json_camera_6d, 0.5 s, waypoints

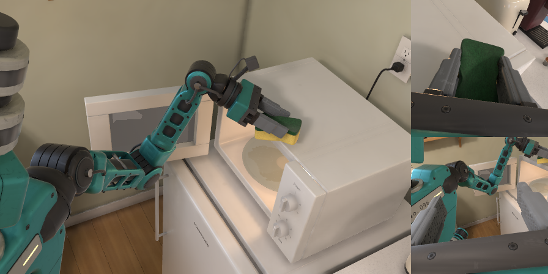R -69 238 458, -18 -61 77, 98 -10 15, 94. L 171 -31 974, 87 47 14, -22 63 -75, 48. Camera 1794, 7 -75 -66
{"right": {"position": [-0.069, 0.238, 0.458], "rotation": [0.015, -0.787, -0.616, 0.983, -0.102, 0.153], "gripper": 0.094}, "left": {"position": [0.171, -0.031, 0.974], "rotation": [0.443, -0.617, -0.651, -0.218, 0.630, -0.746], "gripper": 0.048}}

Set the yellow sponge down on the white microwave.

{"right": {"position": [-0.069, 0.238, 0.458], "rotation": [0.015, -0.787, -0.616, 0.983, -0.102, 0.154], "gripper": 0.094}, "left": {"position": [0.240, -0.054, 1.034], "rotation": [0.492, -0.654, -0.575, -0.008, 0.658, -0.753], "gripper": 0.047}}
